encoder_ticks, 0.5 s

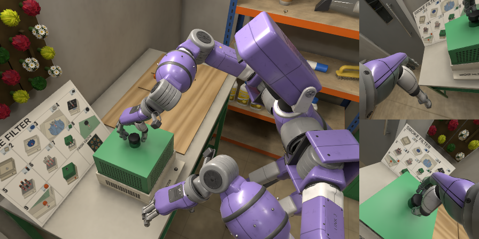R joints 145 15 -100 85 76 -88 89, 598 -10 210, 0 0 -100, 94 -35 0, 45, tips 15 16 125, 23 76 125, 6 76 125, -10 41 62. L joints 123 68 -67 120 74 -87 50, 503 253 202, 0 0 -100, -100 0 0, 96, tips 15 12 123, 21 -106 124, 4 -106 125, -13 -107 122. Torso joints 363. Base. Camera 536 566 882, -11 -69 -72, -99 11 4
3702,2216,914,3012,2918,1042,3059,45,15,16,125,23,76,125,6,76,125,-10,41,62,3444,2817,1281,3411,2886,1056,2618,96,15,12,123,21,-106,124,4,-106,125,-13,-107,122,363,0,0,2048

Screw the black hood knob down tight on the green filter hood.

3582,2371,1060,3005,3108,1313,2200,44,14,17,125,23,76,125,6,76,125,-10,41,65,3443,2817,1280,3411,2884,1056,2618,96,15,12,123,21,-106,124,4,-106,125,-13,-107,122,364,0,0,2048
